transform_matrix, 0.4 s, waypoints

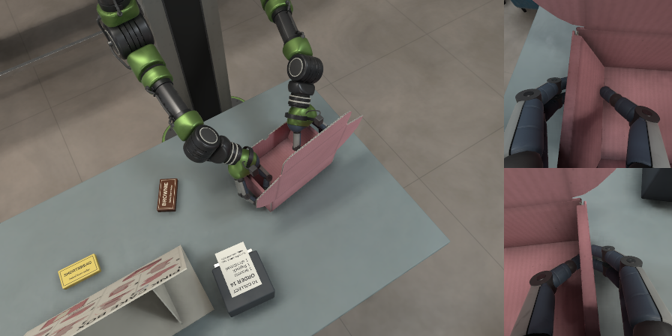R 562 -127 24, 66 5 -75, 9 -100 2, 3, tips 0 -10 143, 12 10 147, -12 10 146. L 526 91 33, 57 11 -81, 11 -99 -6, 35, tips 0 26 144, 12 -26 146, -12 -26 146. Base. Camera 944 -358 1004, -42 23 -87, 55 83 -4
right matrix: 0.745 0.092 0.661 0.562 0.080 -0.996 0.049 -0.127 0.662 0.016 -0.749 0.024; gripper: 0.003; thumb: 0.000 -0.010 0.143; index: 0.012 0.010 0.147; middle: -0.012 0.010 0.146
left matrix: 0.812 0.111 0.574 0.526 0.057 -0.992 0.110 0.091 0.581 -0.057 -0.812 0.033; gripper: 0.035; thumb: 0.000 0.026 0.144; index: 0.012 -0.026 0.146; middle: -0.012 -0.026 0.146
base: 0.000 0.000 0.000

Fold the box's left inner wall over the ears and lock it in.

right matrix: 0.720 0.113 0.685 0.558 0.083 -0.994 0.077 -0.126 0.689 0.002 -0.724 0.010; gripper: 0.000; thumb: 0.000 0.010 0.132; index: 0.012 -0.013 0.135; middle: -0.012 -0.008 0.137
left matrix: 0.850 0.111 0.515 0.527 0.031 -0.986 0.162 0.095 0.526 -0.121 -0.842 0.020; gripper: 0.012; thumb: 0.000 0.016 0.143; index: 0.012 -0.017 0.145; middle: -0.012 -0.017 0.145
